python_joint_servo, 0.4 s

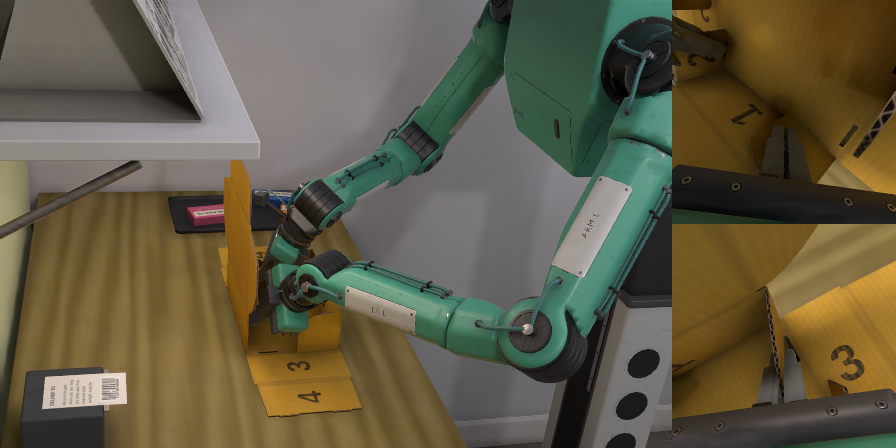R joints 17 26 -47 97 1 -77 66, 567 -189 26, 50 -17 -85, -30 -95 1, 2. L joints 31 22 -62 86 39 -39 61, 589 -24 46, 40 -58 -71, -2 77 -64, 2. Torso joints 867. Base. Camera 822 1290 862, -24 -87 -42, -97 22 9
right.servo_j([0.301, 0.447, -0.825, 1.694, 0.010, -1.336, 1.157])
right.gripper.move(0.002)
left.servo_j([0.533, 0.381, -1.082, 1.504, 0.688, -0.687, 1.071])
left.gripper.move(0.002)
torso.move(0.867)
base.move(0.000, 0.000, 0.000)

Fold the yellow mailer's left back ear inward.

right.servo_j([0.283, 0.448, -0.829, 1.686, -0.032, -1.300, 1.190])
right.gripper.move(0.004)
left.servo_j([0.525, 0.416, -1.068, 1.568, 0.684, -0.716, 1.088])
left.gripper.move(0.006)
